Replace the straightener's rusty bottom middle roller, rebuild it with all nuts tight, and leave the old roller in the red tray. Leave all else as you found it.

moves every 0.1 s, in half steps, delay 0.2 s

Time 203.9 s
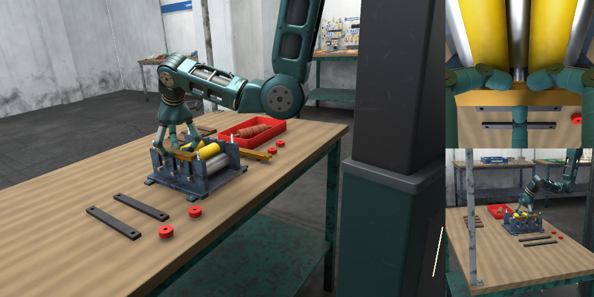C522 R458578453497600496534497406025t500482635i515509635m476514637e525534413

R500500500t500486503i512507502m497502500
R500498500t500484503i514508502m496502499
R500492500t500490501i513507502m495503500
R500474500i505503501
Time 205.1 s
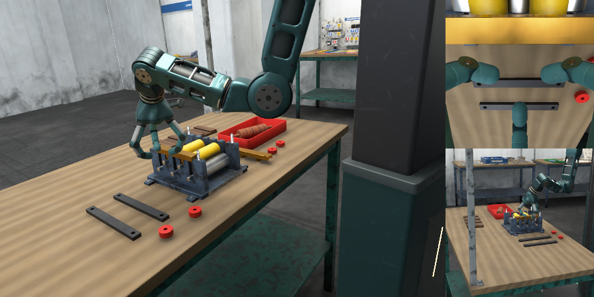C522 R444575437499600498534498406048t500468636i528516637m472516636e514532411

R438556428503500501500
R438556428
R440554432502500499500
R452546443
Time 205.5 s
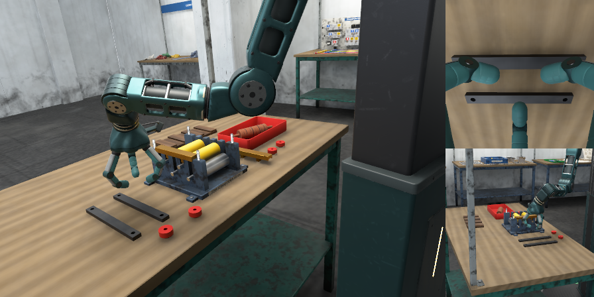C522 R433586424499600499533499406048t500468636i528516637m472516636e506529408

R465534458
R483518478
hold
hold
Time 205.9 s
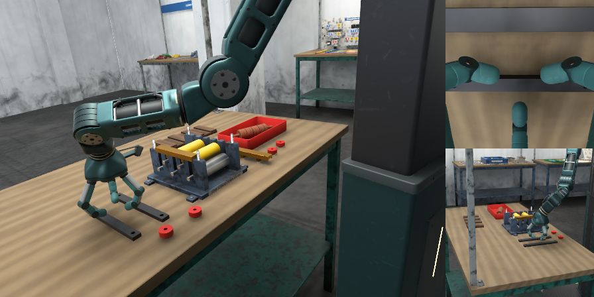C522 R422596411500600500534500406048t500468636i528516637m472516636e492522402

hold
R500500500
hold
R500508500
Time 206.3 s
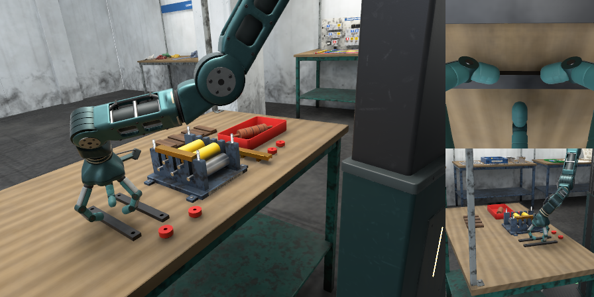C522 R422596411500600500533500406048t500468636i528516637m472516636e492522402

R500522500
R500532500
R500530500
R500522500
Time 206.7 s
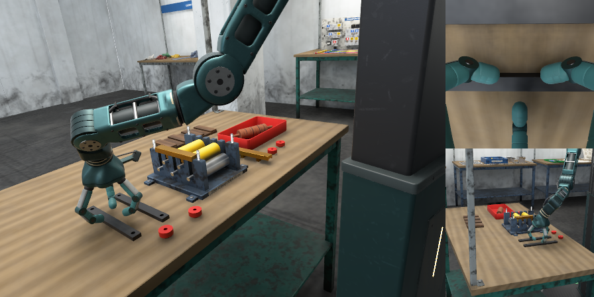C522 R422599411500600500533500406048t500468636i528516637m472516636e490521402

hold
hold
hold
Rt500505500i495497500m505497500
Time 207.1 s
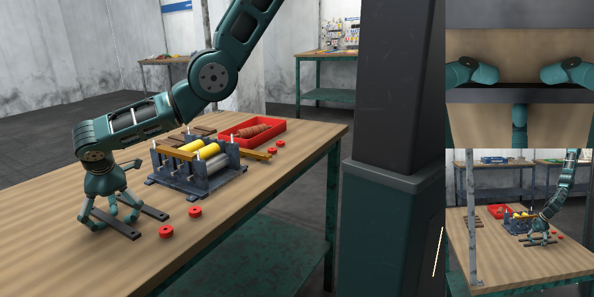C522 R422602411500600500533500406048t500468636i528516636m472516636e489520402

Rt500510500i490494500m510494500
Rt500510500
Rt500511500i490494500m510494500
Rt500509500i491495500m498501500
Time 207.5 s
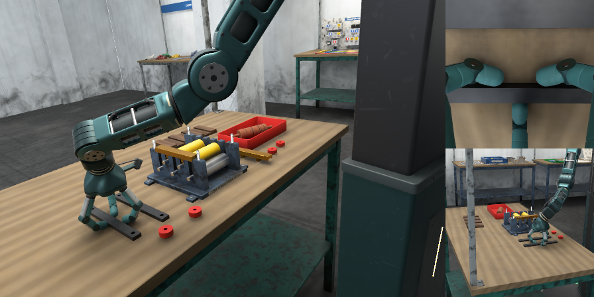C522 R422602411500600500533500406035t500475636i522513636m477513636e489520402

Rt500509500i501501500m497502500
Rt500498498i497498497m506497497
Rt500500496i493496494m515491492
Rt500503494i486492489m521488487
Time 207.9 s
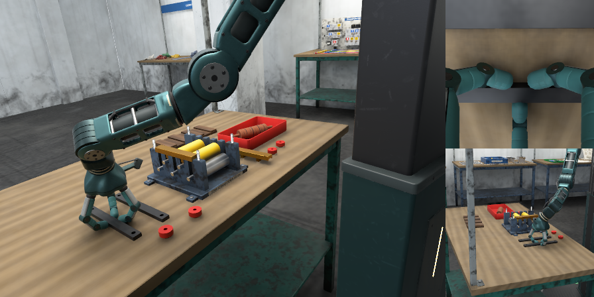C522 R422602411499600500533500406025t500484637i517510637m476514637e489520402

Rt500507494i485492489m520489487
Rm519489488
hold
hold
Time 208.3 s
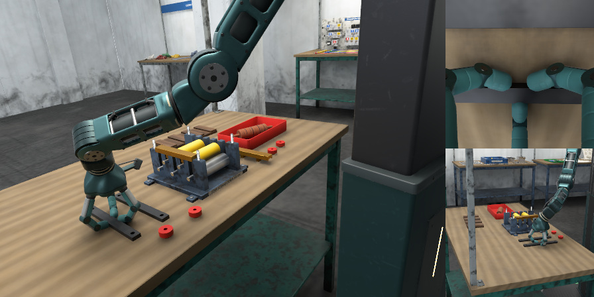C522 R422602411500600500533500406024t500482634i515509634m478513636e489520402

Ri488493491
hold
R500502500502500499500
hold
hold
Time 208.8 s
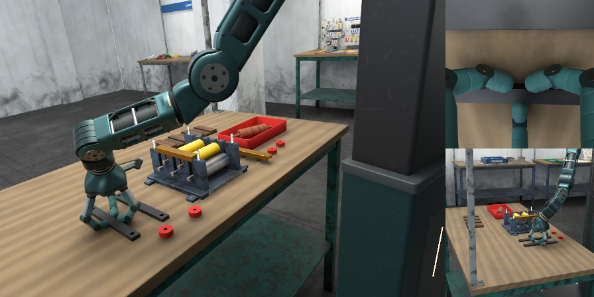C522 R422602411500600500533500406022t500483633i513508634m477513637e489520402

R502482503
R508460509
R526440531
R547430553
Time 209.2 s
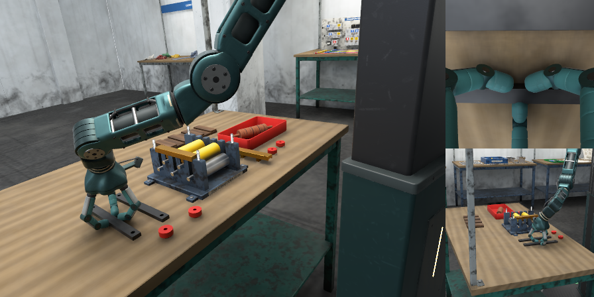C522 R423599412500600500533500406022t500484633i513508634m477513637e492522402

R560432568
R563436573500498500500
R562442574
R560442573500498500500
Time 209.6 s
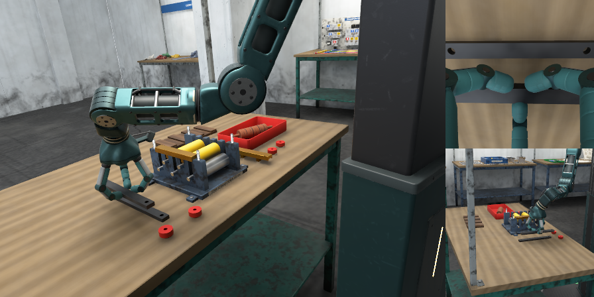C522 R434586425500600500534500406022t500484633i513508634m477513637e506529408

R558442572500498500500
R560442573500498500500
R562446574
R563454573500498500500
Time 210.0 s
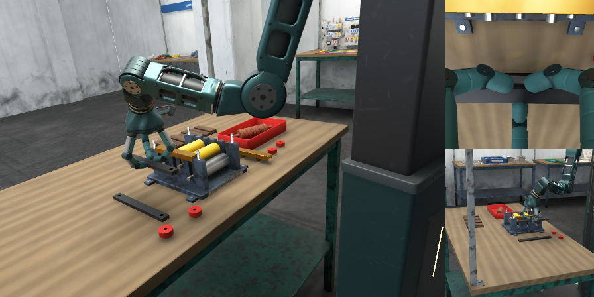C522 R445576438500600500535500406022t500484633i513508634m477513637e514532411

R553478561
R536498543
R519506521
R506502508
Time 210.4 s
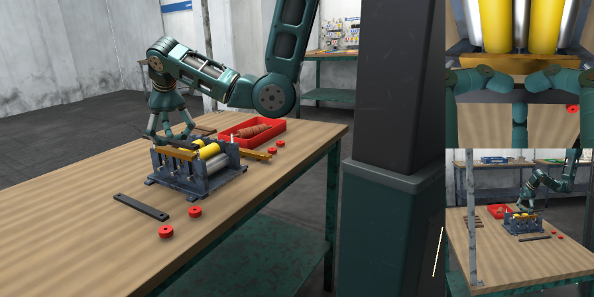C522 R457569452500600499536500407022t500484633i513508634m477513637e521534414

hold
hold
hold
R499498498502502499500
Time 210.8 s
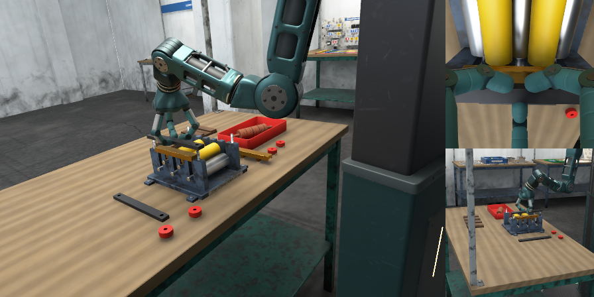C522 R458570454500600500536500407022t500484633i513508634m477513637e522534414

R499506498
R501512497
R502518499
R500518500
R500516500
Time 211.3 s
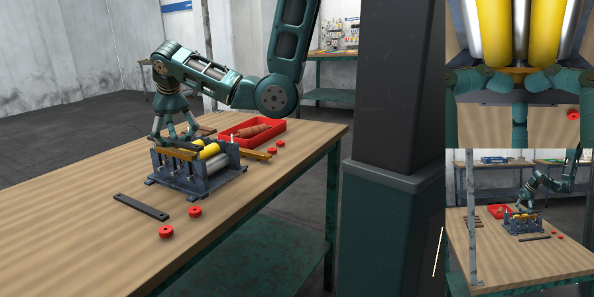C522 R458571453501600501535500406022t500484633i513508634m477513637e522534414

R502514499
hold
hold
hold
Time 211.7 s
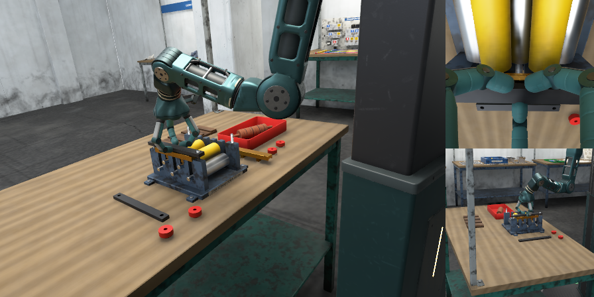C522 R458575453501600501535500406022t500484632i513508634m477513637e523534413

hold
R500500500i489494491
Rt500499500i495497495m515491491
Rt500490504i506504501m504498498
Rt500484505i515509503m495503500
R500498500t500483505i516509504m493504501
R501494502i514508503m492505501
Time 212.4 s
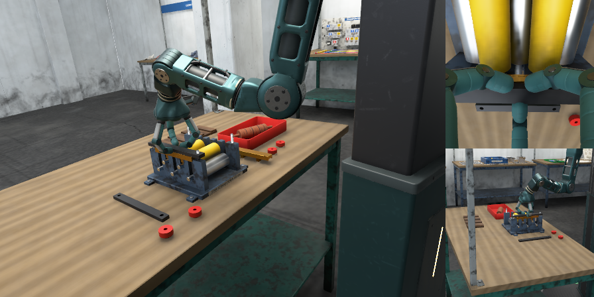C522 R458575453500600501536500407026t500479634i515509634m477513637e524534413

R501474502498502501500t500496501i506503502m496502501
R509456506498508501500i501501500
R536462524500520500500t500501500m501500500
R567480542500532500500
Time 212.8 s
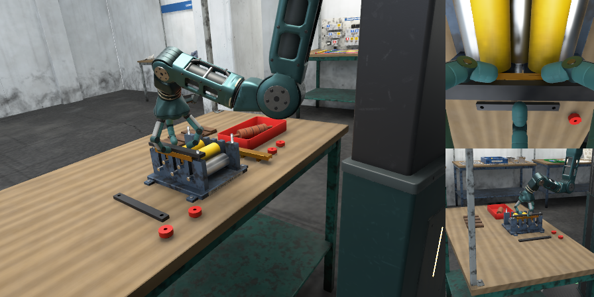C522 R458573453500600500535500406052t500466638i530517638m470517638e523534413

R581494549500538500500
R578498549500538500500
R573500548502538499500
R566498545502538499500
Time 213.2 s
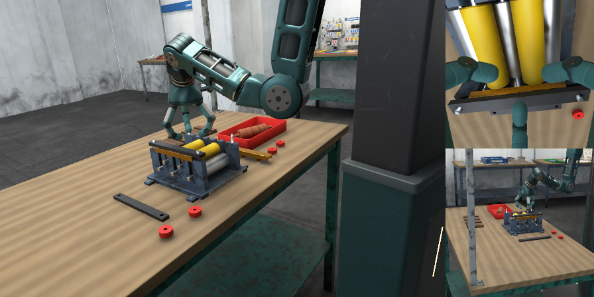C522 R469568461499600500516500401050t500467638i529517638m471517638e526535414

R565498543501538497500
R565502543499538498500
R564514542500538500500
R563526540502538499500
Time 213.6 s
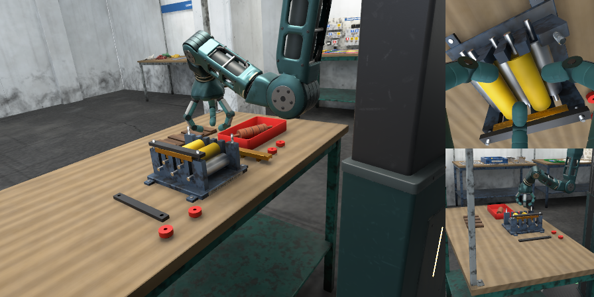C522 R485567471500600500485500401050t500467638i529517638m471517638e530535415

R558542536502538499500
R551554533500538500500
R548566533500538500500
R544570531502538499500
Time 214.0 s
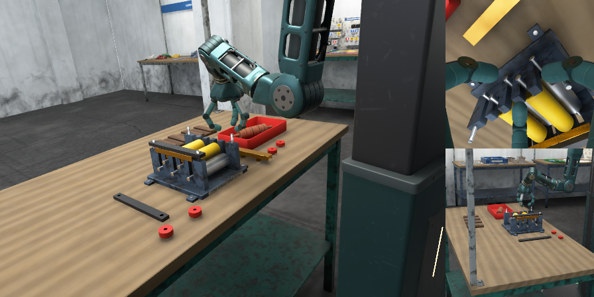C522 R497573478499600500462500408050t500467638i529517638m471517638e532535415

R539564527502532499500
R531550521502522499500
R517528511502512499500
R507510503
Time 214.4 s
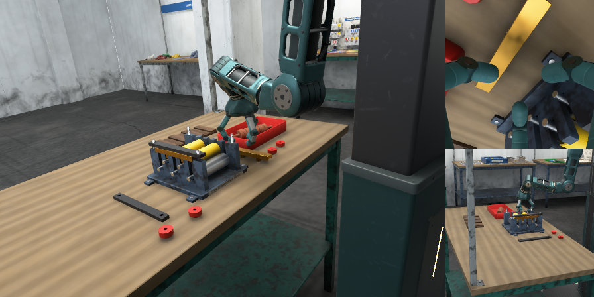C522 R507588485499600500437500422050t500467638i529517638m471517638e532535417

R500500500500500500500
hold
hold
R502518499
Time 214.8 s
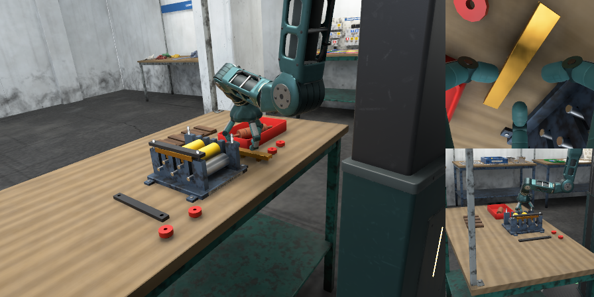C522 R508590486500600500435500424050t500467638i529517638m471517638e532535417

R502534499500498500500
R502540499
R500532500
R500518500
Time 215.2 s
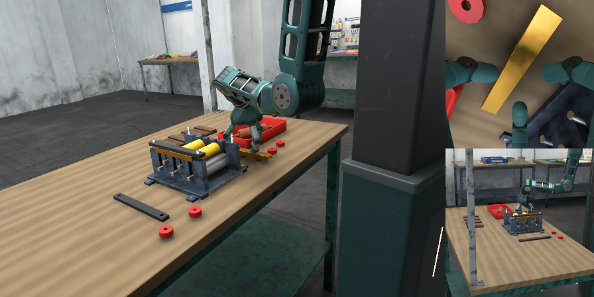C522 R509595486500600500435500424050t500467638i529517638m471517638e533535417

hold
hold
Rt500502499i497498499m503498499
Rt500508499i492495499m507496499
Rt500511499i489494499m510494499
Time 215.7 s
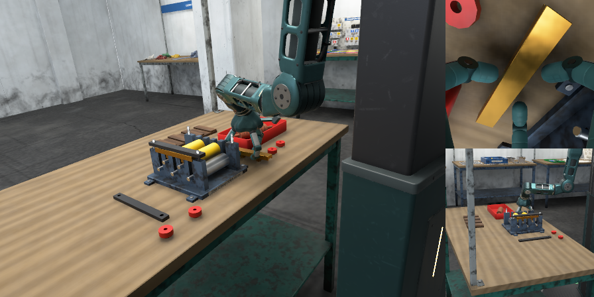C522 R509598486500600500436500424049t500467638i529517637m471517638e533535417

Ri490494499m509495499
Rt500494501i489494500m511494500
Rt500505498i497499498m503498498
Rt500511494i493496494m507496494
